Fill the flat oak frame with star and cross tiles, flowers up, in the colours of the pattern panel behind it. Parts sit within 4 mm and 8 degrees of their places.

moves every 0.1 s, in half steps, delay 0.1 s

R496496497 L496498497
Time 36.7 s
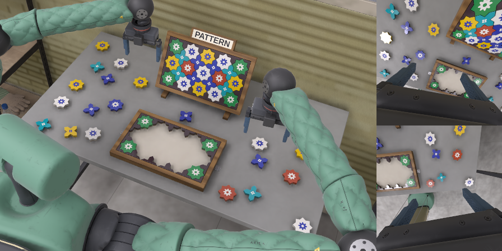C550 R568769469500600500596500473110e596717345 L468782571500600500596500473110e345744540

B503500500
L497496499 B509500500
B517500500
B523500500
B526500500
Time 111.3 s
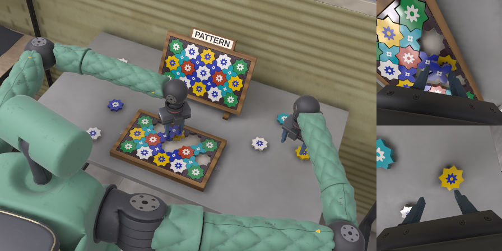C550 R616838512499600500576500434072e612779385 L502836522500600500593500537045e382772556

R536500494 L520502475
R514496497 L508498489
L500496496
R497496499
hold
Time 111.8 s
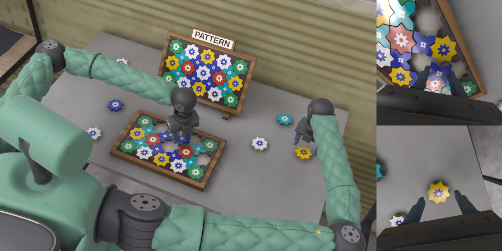C550 R624839511500600500577500436072e612779385 L506837517500600500593500537045e386772555

hold
hold
R496494500
L496496500
hold
R497496499
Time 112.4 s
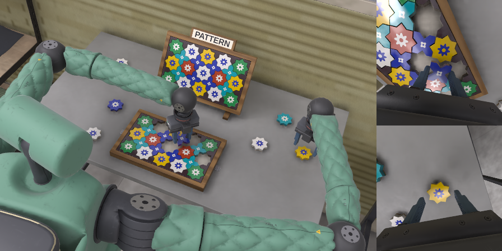C550 R623839511500600500577500436072e612779385 L506837517500600500593500537045e386772555

hold
hold
R497506499 L498508497
R497516499502498499500 L498518497
R499520498 L497522499
R499518498500500500500 L497520499
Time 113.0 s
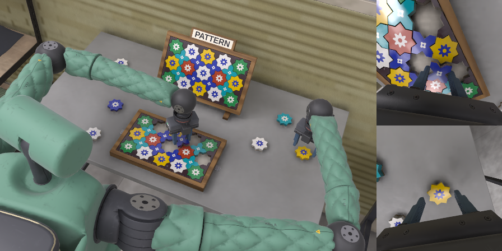C550 R623841512500600500578500437072e612780385 L506840517500600500593500537045e386774555

R497512499 L499514498
R497504499500500500477 L499506498500500500510
L496500497500500500507
R497496499
hold
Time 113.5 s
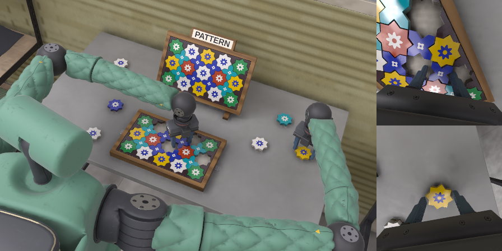C550 R623845512500600500578500437059e612780385 L506843517500600500593500537052e386776555

hold
R497496499
R497494499 L499496498
R497482499 L499488498
R495466498 L496476500
R485454497 L485468502500502500500
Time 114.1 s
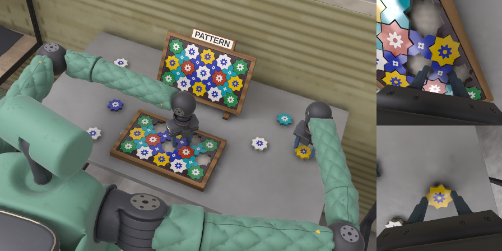C550 R623842512500600500578500437058e612780385 L506841517500600500593500537052e386775555

R469452494500502500500 L471466502500504500519
R441458492 L449468503500504500500
R416464489500502500500 L427474508500506500500
R399474487500504500500 L412482510500508500500
R394484486 L407490510500508500500
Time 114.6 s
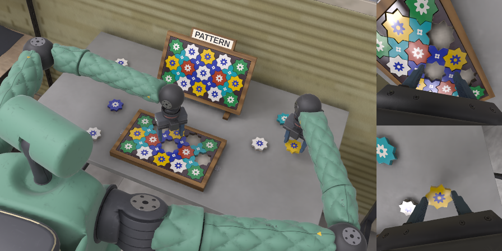C550 R606832510501600500576500435058e612778383 L491834519500600500595500532071e370771557

R391492485499504503500 L406494511500508500500
R394496486499504503500 L407498510500508500500
R396498485500504500500e499506519 L407498510500508500500e415498499
R393498484500504500500 L405498509498506501500e409496493
R391498485 L405498509498506501500
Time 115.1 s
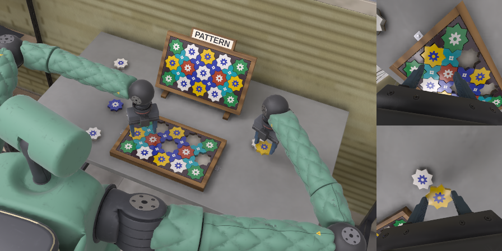C550 R577831505501600501574500432058e612778384 L465834522500600500597500525071e344769556

R391500485498504501500 L404500512501508502500
R395502487 L408502512501508502500
R392506487501504502500 L406506511500508500500
R392508487501504502500 L405510509500508500500
R396508485500504500500e494526556 L406510508500508500500e409500468
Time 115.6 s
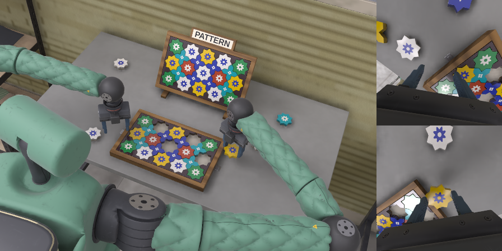C550 R547833502500600501571500430058e611784393 L439836525500600500598500518071e316770550

R398508485e493526561 L412510510500508500500
R409508489500502500500 L421510510500506500500
R436506492 L444508506499504503500
R460504495498502501500 L465504503
R481500495 L484500500500502500500
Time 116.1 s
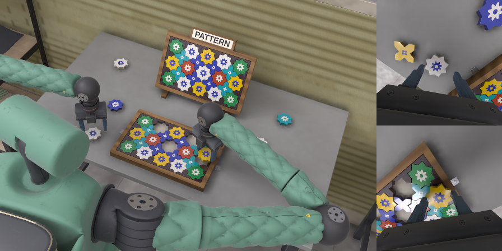C550 R527836499500600500570500428058e610789405 L421838527500600500599500513071e297770542

R494498497
hold
L497498499
hold
hold
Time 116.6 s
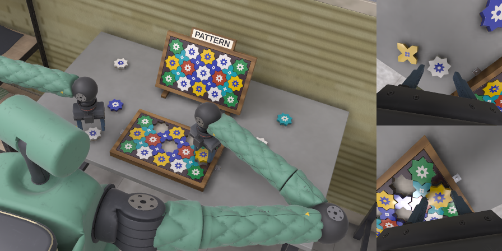C550 R526836499500600500570500428058e610790405 L420839527500600500599500512071e296770541

R499504498 L497508499
R499512498 L499518498
R497516499 L499522498
R497516499 L498518501
R497510499 L498514501
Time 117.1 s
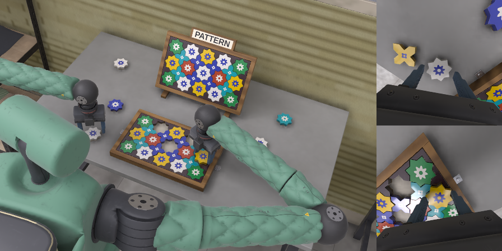C550 R526840499500600499570500428058e609791405 L421843528500600500599500512071e296773541

R497504499503500501510 L497508499500500500478
R497498499503500501507 L496502497
R499496498500500500500 L496498497
hold
hold
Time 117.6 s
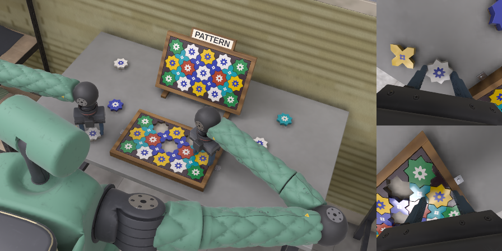C550 R526840499500600500570500428065e609791404 L420844528500600500599500512059e296774541

hold
L497496499
R496490497 L497484499
R499482498 L499470498
R508478502500496500500 L511460499
R521476509500492500506 L525456500e528476517
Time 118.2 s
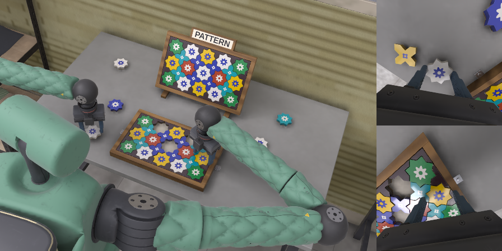C550 R527838499500600500570500429065e610790404 L421839528500600500599500512059e297771542

R543478515500486500500 L549458505500502500500
R560482522500482500500 L571466509500506500500
R570488527500478500500 L584478508500506500500
R576492529502476499500 L587488509502506499500
R578494530502474499500 L590492510502506499500e600500532
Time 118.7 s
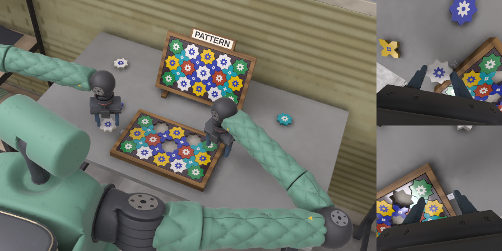C550 R544834506499600500582501443071e611786399 L441832530499600500600501508059e317768550

R576494529501474497500 L592496509500506500500e601498529
R578496530501474497500e501492502 L592498509499506498500
R578500530500474500500e501492502 L592502509501506497500
R578504530500474500500 L592504509502506499500
R575510527502476499500 L587510509502506499500
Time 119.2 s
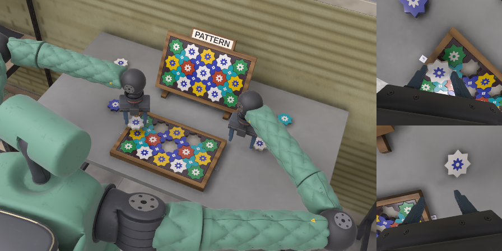C550 R566835515499600500594501465071e611784397 L467833533499600500600501502059e344767556

R573510528502476499500 L585508510
R565510526501478497500 L577508508501504497500
R545508519499484498500 L556506506499504498500
R526504511500490500500 L531504503
R511498503 L512500500502502499500
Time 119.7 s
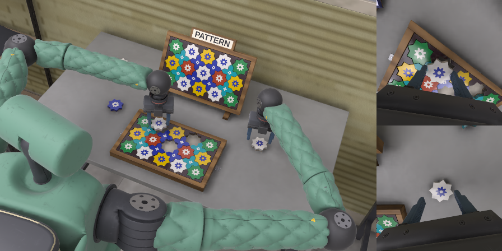C550 R581839521499600500598501482071e611784398 L485836536500600499600500499059e361770557

hold
hold
hold
R499508498 L500506500
R499518498 L498514501
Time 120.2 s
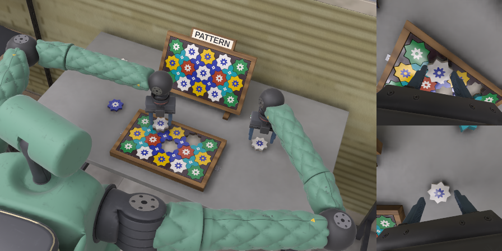C550 R582839521499600500598501482071e611784397 L486836536500600500600500498059e362770557

R499522498 L498516501
R497518499 L497514499
R497510499 L497510499
R497504499501500497478 L497506499500500500510
R497500499 L497500499500500500507
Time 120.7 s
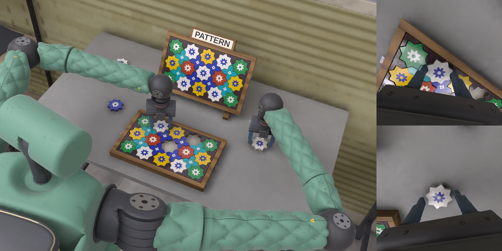C550 R582844521500600500598500482071e611786397 L486841536500600500600500498059e362772557

R496498500
hold
hold
hold
R496494497
R496482497 L499490498
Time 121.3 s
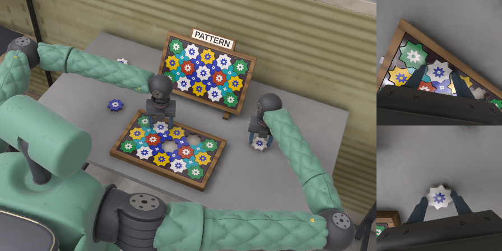C550 R582844521500600500598500482059e611786398 L486841536500600500600500498066e362772557

R497468499 L497482499
R488458500500498500500 L491474509
R477454499 L484472525500498500506
R456458499500498500500 L473476547
R436466501500496500500 L462480567500496500500
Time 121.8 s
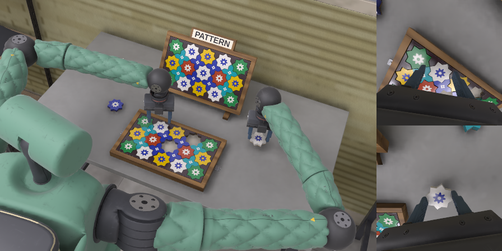C550 R576835521500600501599500484059e611784399 L483835542500600500600500499072e357769557

R425476500500494500500 L456486582
R420484501500494500500 L454492587500496500500
R422492500498494501500 L453496588500496500500
R418496500498494501500e493514545 L450496592500496500500
R418498500500494500500e491514546 L452496591500496500500
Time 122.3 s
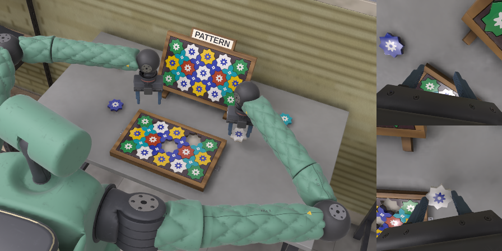C550 R555832521500600500599500489059e610787408 L470834566500600499600500503072e344769556

R418498500e489518547 L451496589502496499500
R419500499500496500500 L453496588502496499500
R418502500500494500500 L451498589
R418506500501494502500 L452500591500496500500
R420508501501494502500 L454502590
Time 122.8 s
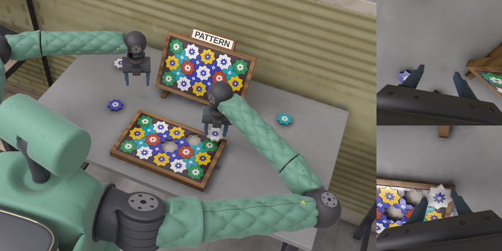C550 R533833522500600500600500494059e607791420 L457834591500600499600500506072e336769555

R424508499500494500500 L452504591503496501500
R431508499500494500500 L453506588503496501500e505504502
R447506500e484518541 L452508591502496499500
R470502499 L453508588500496500500
R486496499 L456506582500496500500
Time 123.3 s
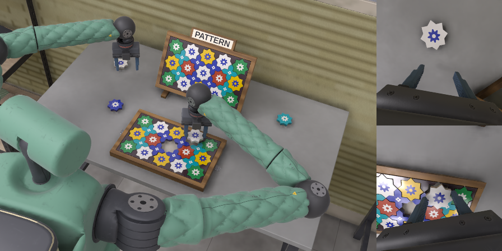C550 R518835522500600501600500498059e603795430 L444836617500600499599500510072e334768555

R494500497 L460512572502496499500
L471506555
L481502531
L491500512
L497498502
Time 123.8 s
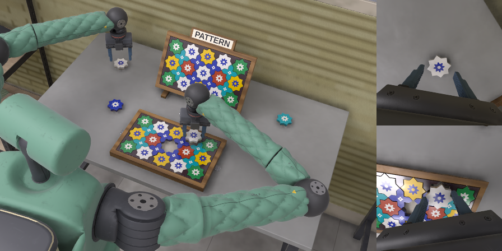C550 R517836522500600500600500498059e603796430 L437839630500600500599500512072e335770555

hold
hold
R497506499 L499508498
R497514499 L499518498
R497516499 L497522499
R497514499500498500500 L497518499
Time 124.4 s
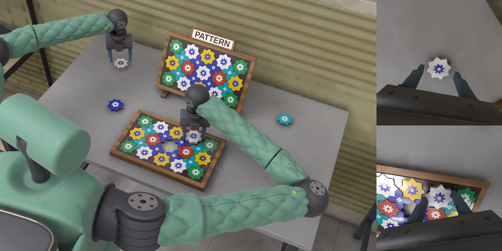C550 R517838522500600500600500498059e603797430 L438842630500600500599500512072e335772555

R497508499 L499512498
R497504499500500500510 L499504498500500500477
R499500498500500500507 L496500497
L495498498
L495498498
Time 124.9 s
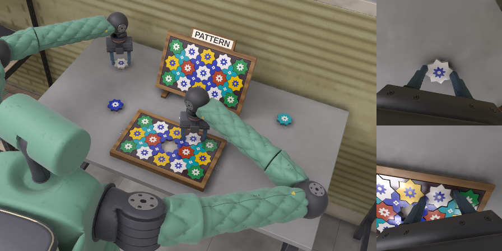C550 R517841522499600500600501499066e603798429 L437844630500600500599500512059e335773555

hold
R497496499
L499496498
R497490499 L499484498
R498482497 L498468497
R505472493499502498500 L502454487
